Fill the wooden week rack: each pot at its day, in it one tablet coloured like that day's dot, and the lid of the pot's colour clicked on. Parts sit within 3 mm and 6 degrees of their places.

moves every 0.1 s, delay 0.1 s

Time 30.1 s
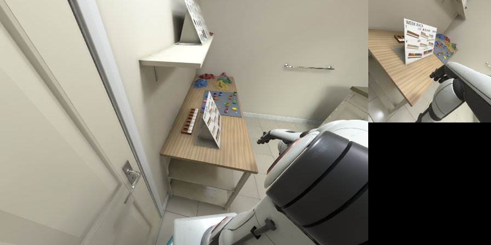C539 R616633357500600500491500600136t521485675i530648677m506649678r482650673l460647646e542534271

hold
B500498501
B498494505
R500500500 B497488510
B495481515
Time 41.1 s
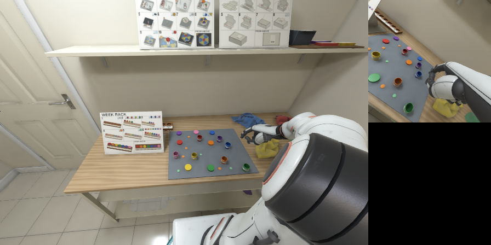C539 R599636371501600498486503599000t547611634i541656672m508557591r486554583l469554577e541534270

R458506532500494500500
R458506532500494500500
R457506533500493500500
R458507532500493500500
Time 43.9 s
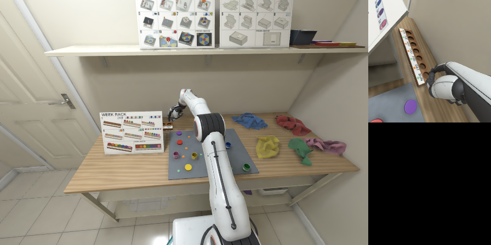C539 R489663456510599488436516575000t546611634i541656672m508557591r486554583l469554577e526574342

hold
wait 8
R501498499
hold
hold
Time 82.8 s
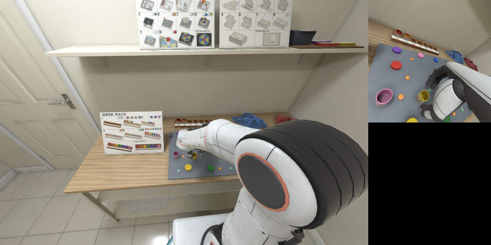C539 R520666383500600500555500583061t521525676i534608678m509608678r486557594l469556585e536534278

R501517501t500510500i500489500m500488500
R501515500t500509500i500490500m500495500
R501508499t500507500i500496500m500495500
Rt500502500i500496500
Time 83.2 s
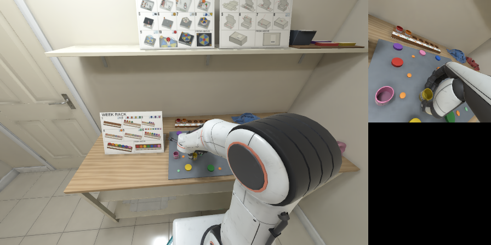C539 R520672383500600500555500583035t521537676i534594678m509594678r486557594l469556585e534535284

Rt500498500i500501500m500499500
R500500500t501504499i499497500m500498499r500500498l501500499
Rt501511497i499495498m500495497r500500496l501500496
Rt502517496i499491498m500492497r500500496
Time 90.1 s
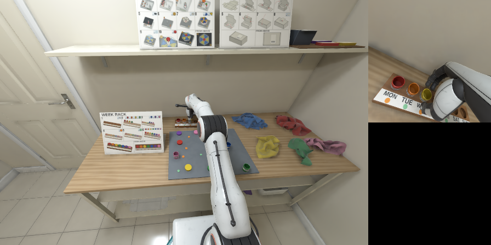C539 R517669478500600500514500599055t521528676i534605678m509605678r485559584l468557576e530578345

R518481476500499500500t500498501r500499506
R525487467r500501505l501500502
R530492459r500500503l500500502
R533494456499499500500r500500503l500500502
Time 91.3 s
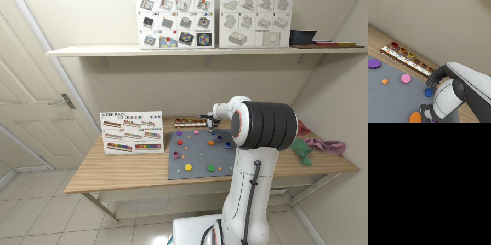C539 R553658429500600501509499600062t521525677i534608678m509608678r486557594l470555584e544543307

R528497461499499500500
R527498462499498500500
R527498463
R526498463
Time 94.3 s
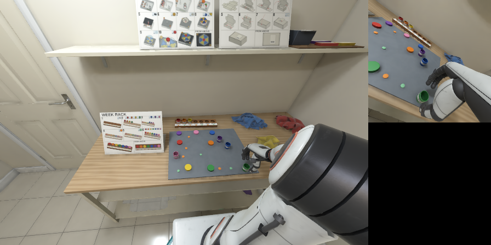C539 R600665362500600500503500600062t521525677i534608678m509608678r486557594l470555584e546534275

hold
R500504500t501507500i500494500m500495500
R500508500t501512500i500489500m500489500
R500514500t500513500i500488500m500488500
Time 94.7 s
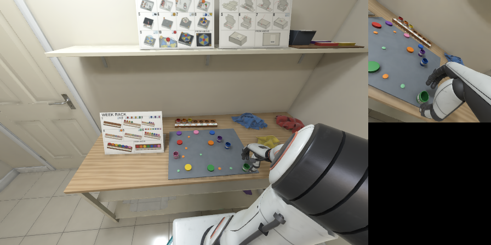C539 R600665362500600500503500600059t521526677i534606678m509607678r486557594l470555584e546534275

R501517501501500500500t500511500i500489500m500488500
R500516500t500503499i500498500m500499500r500500499
R500510500i500498500m500499500r500500499
Rt500503499i500498499m500498499
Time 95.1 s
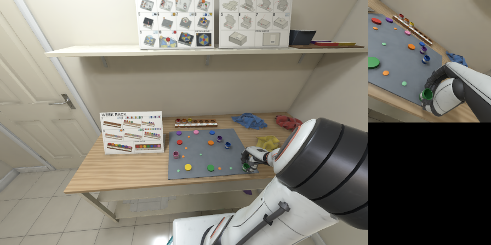C539 R601672362500600500503500600032t522540677i534593678m509593678r486557594l470555584e550535279

Rt500510499i499494499m500494499r500501497l500501498
Rt501516497i499492498m500492498r500500496l501500496
Rt501517496i499492498m499492498r500500496l501501496
Ri499491498m499491497r500500496l501501496
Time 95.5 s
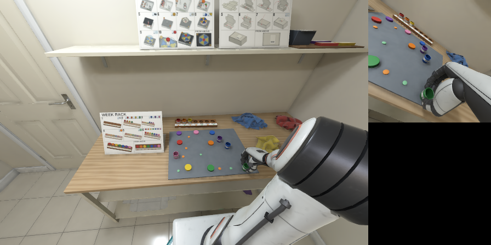C539 R601673362500600500503500600029t521542676i534592678m509592678r486557591l470556582e551535280

Rr500500496l501501496
R500499500t502515496m500492497r500501496
R500493500t502513496i499493498m500493497r500501496l500501497
R499485501t501512497i499494498m500494498r500501496l500501497
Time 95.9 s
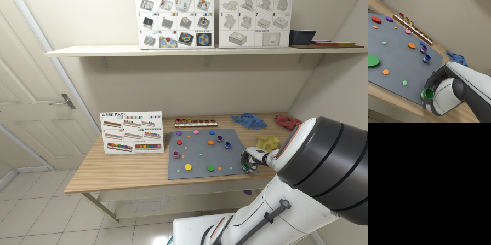C539 R601673362500600500503500600028t521542676i534591678m509592678r486557586l470557577e551535279

R495480507t501511497m500495498r499501496l500501497
R490479516l500501497
R484483529500501500500t501513497m500494498r499502498
R478488539500502500500t502514497l500501499
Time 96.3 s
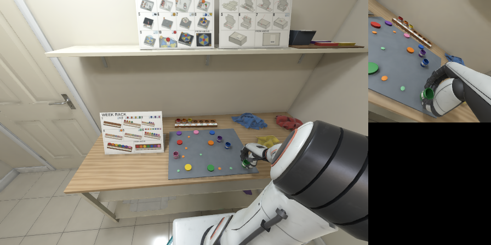C539 R599666366500600500503500600028t521541676i534591678m509592678r486558581l469558573e547534276

R475490545500502500500i499493499m500493498r500502499
R475491544500502500500r500502499
R476492542501502500500
R478493538501502500500t501511497i499494498m500495498
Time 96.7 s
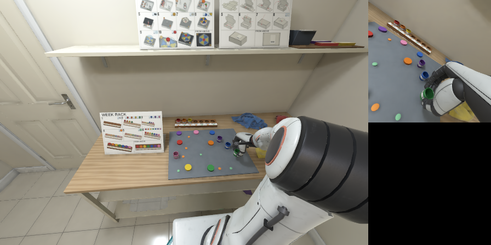C539 R589661384500600499507501600028t522542676i534591678m509592678r486561580l469559572e547535281

R478494537501502501500t501509498i499496499m500496499
R480495534501502501500t501507499i499497499m500497499
R481495532502502500500t501506499
R481495531502502500500r500500501l501499501
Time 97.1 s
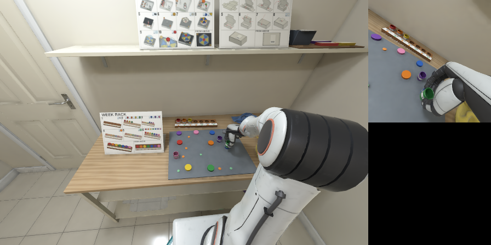C539 R579659401500600499509501600029t521541677i534591678m509592678r486561580l469560572e548536288

R481496531501502500500t500505498i500498499m500498499r500499502l501499502
R481496532501502500500r500499502l501499502
R480497532501502500500t500505499r500499502l501499502
R479497533501502500500t501509498i499496499m499496498
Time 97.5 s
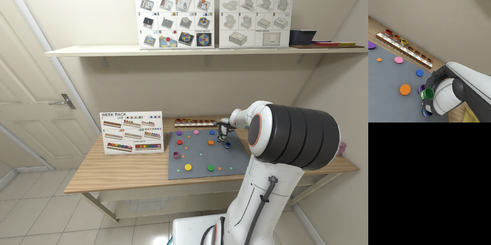C539 R571658415500600499512501599030t521541676i534591678m509592678r486560582l469558574e547539296

R477497536501503500500t501515497i499493499m499493498
R475497540501503500500t502518495i499491498m499492497r499501498l500501499
R472498543501503500500l500501498
R471499544501503500500t501515496m500492497r500501497l500501498
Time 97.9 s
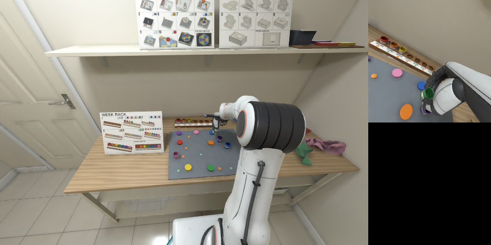C539 R561657431500600499516501599028t521542676i534591678m508592678r486560582l469558575e546543307

R471500545501503500500t501513497i498492498m500493498
R471500546t501512497i498493498
R470500546502502500500t501511497i499494498m500494498
R470499546502503500500t501510498m500495498
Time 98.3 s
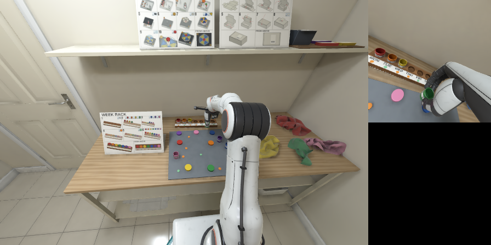C539 R548657451500600498520501598028t521542676i534591678m509592678r486561580l469559573e542552322

R472500543t501509498i499495499
R474501540501502500500
R477504535t501510498
R481508528l500501499
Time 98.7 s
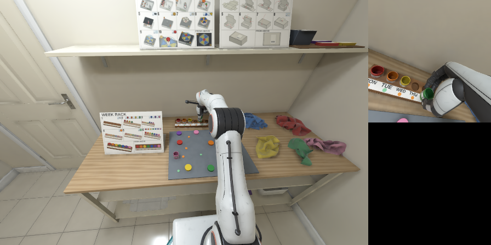C539 R536658470500600499523501597029t521541676i534591678m509591678r486561580l469559573e537566337

R489514517
R495518509t501509498m500496499
R500516503t501508498i500496499
R501510500t501507498m500497499
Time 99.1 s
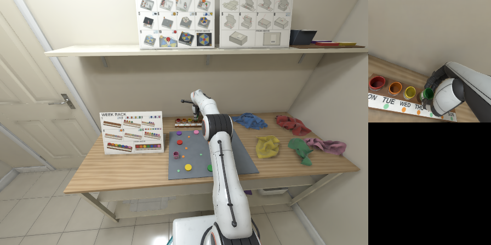C539 R530664479500600499524501597029t521541677i533591678m509591678r486561580l468560572e534577344

R501505499l501499501
R501501499501500500500i499497499
Rt501509499i499496499m500496499
Rt501510498i499495499m500495499
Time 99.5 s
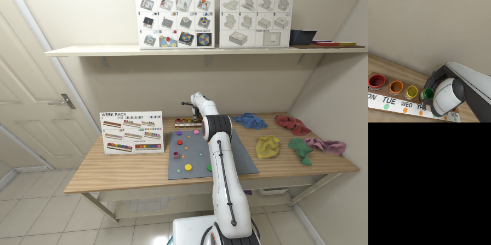C539 R530667479500600500524500597029t521541676i534591678m509592678r486561580l469559573e534578345

Rt501512497i499494498m500495498
Rt501509498i499495499
Rt500507498i499496499m500496498
Rt500506499m500497499
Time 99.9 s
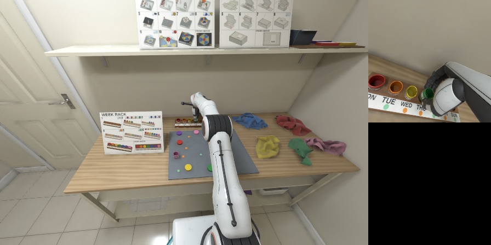C539 R530667479500600500524500597028t522542677i534591678m509592678r486561580l469559573e534577345

Rr500500501
Rl501500501
Ri500497499
hold
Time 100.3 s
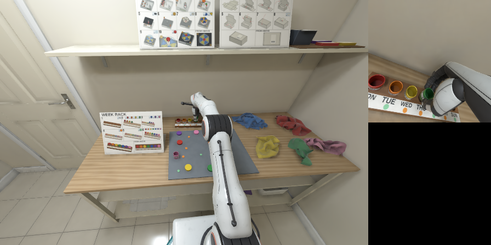C539 R530667479500600500524500597029t521541677i533591678m509592678r486561581l469559573e534577345

Rt501506498m500498499r500499501l501499501
R501498498l501499502
Rr500499502
Rt501509498i499496499m500496499r499500500
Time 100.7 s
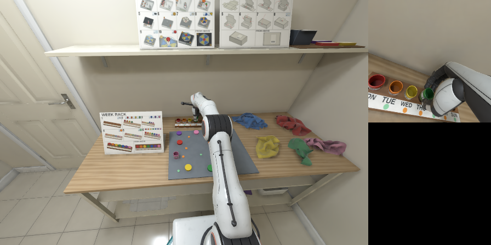C539 R530667479500600500524500597029t521541676i534591678m509592678r486560582l470558574e534577344

Rt501514497i499493498m500493498l500500499
Rt501517496i499492498m500492497r500501498l500501498
R500500499r500501498
R500501500t501514496r500501498
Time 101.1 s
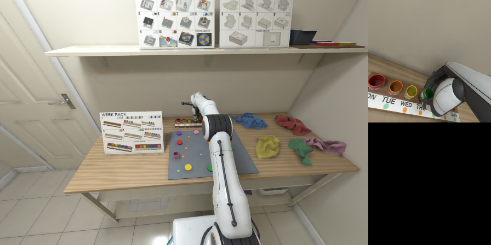C539 R530667479500600500524500597028t521542676i534591678m509592678r486560582l469558574e534577344

R500502500t501513497i498493498m500493498l500501499
R500503499t501511497i498494498m500494498
R501503499
R501504499t501510498i499495499m500495498r500501499
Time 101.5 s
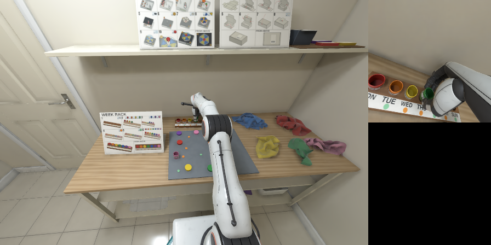C539 R530668479500600500524500597028t521542676i534591678m509592678r486561580l468560573e534578345

R501504499t501511498
R500504499t502512497i499494499m500494498
R500504499
R500504499t501510497i499495498m500495498
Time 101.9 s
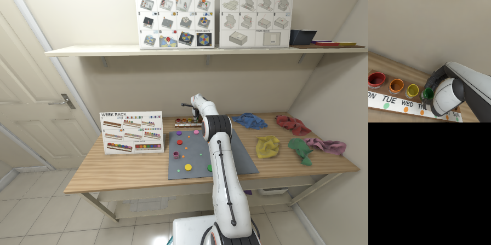C539 R530670479500600500524500597029t521542676i533591678m509592678r486561579l468560572e534578345

R500504499t501509498
R501504499t501508499i500495499m500496499
R501503499t501512497i499494499m500494498
Rt501515496i499493498
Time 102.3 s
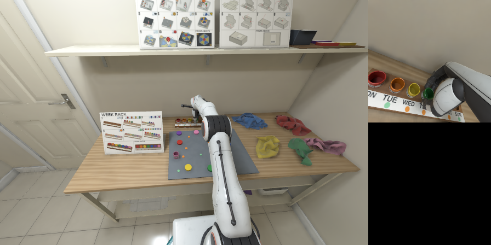C539 R530673479500600500524500597029t522541677i534591678m509592678r486561579l468560572e534579346

Rt501513497i499494498
Rt501510498i499495499m500495499
Rt501509498
Rt500505499i500497499m500498499
R500499499500501500500t500501500i500500499m500500499
R500499499500502500500t500499500i500501500m500501500
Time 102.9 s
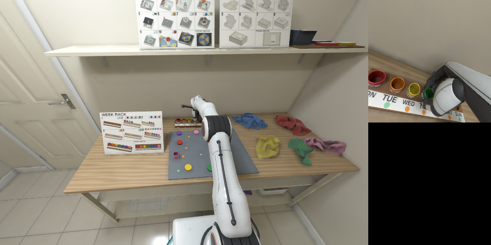C539 R530673479500600500524500597029t522541677i534591678m509592678r486561579l468560572e534579346

Rt500499500i500502500m500501500
R500500499500501500500t500498500i500502500m500502500
R500500499500502500500t500498500i500503500m500503500
R500495499t500492500i500508500m500508500r500497504l501497503
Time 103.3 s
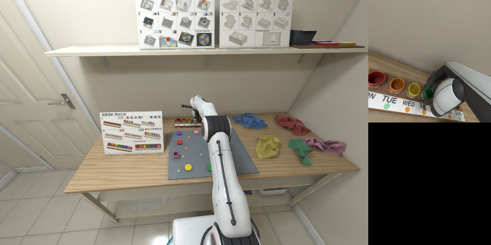C539 R530673479500600500526500597033t521539677i534593678m509594678r486561579l468560572e534579346

R500487499t500487500i500513500m500513500r500496505l500498504
R502480496t500488500i500511500m500511500r500497509l501497508
R505477492500502500500r500499507l501499505
R513480484500504500500r500500506
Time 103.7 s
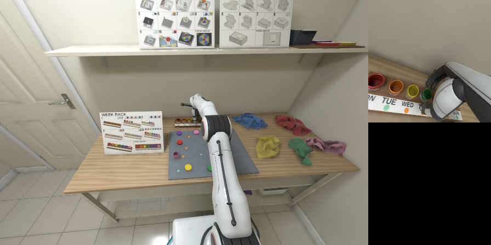C539 R530669479500600500527500596058t521527677i534606678m509606678r486557586l469557577e534578345

R520487473500506500500r500500503l501500502
R527493463500507500500r500500503l500500502
R532494457500509500500r500500503l500500502
R533495456499511500500l500500502
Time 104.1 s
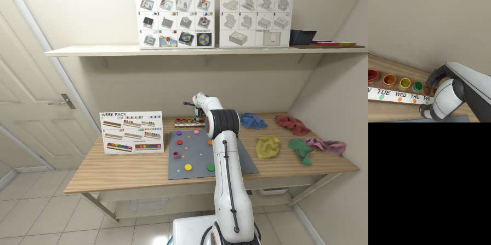C539 R538663468500600501535499594062t521525677i534608678m509608678r486557592l470556582e536565336

R533496455499512500500l501500502
R533496455499512500500
R534496455498512500500l501499501
R534496456498512500500
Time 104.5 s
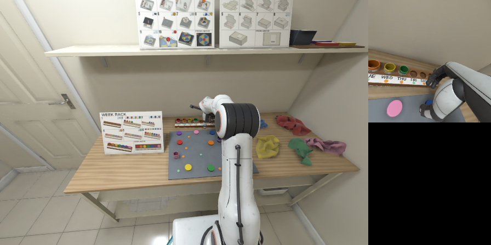C539 R552661449500600502550499586062t521524677i534608678m509608678r486557594l470556584e540552322

R534496454498512499500
R533496455499512499500
R533496455499512499500
R533496456498511500500
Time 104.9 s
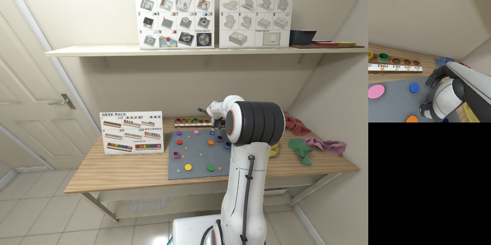C539 R566659430500600501565499576062t521524677i534608678m509608678r486557594l470555585e542544310

R530496460498509500500
R527499464499507499500
R521502472499505499500
R515508480
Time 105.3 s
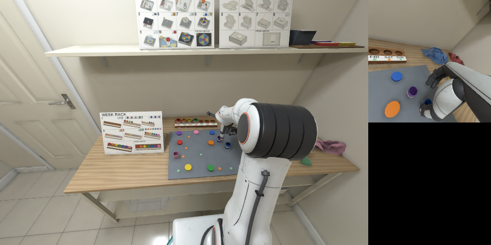C539 R579658413500600501575499567062t521524677i534608678m509608678r486557594l470555585e544539299

R509515488
R504517494
R501513498
R500507499
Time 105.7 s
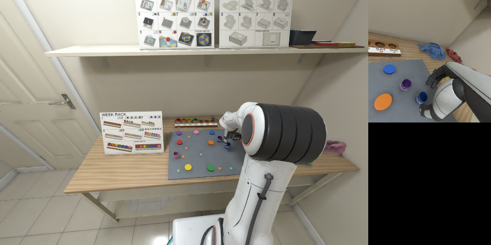C539 R584664407500600500576500565062t521524677i534608678m509608678r486557594l470555585e545539298

hold
hold
hold
R500499500
hold
